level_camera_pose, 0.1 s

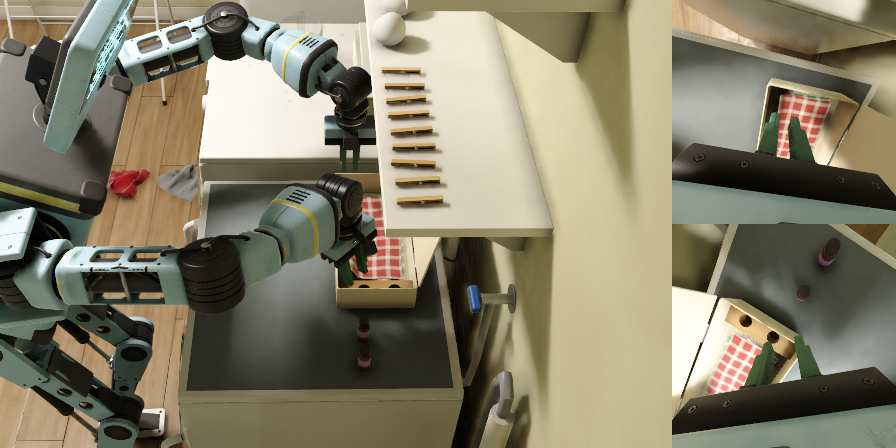R 63 1243 1037, 18 98 -7, -70 8 -71, 30. L 54 1231 1346, 1 100 0, 100 -1 2, 15. Base. Camera 1359, 1 73 69, 100 -2 0
R516811509518598493430508429030 L514808586501600500600499502015 B500500500

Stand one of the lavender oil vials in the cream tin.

R516812503524597494449507415033
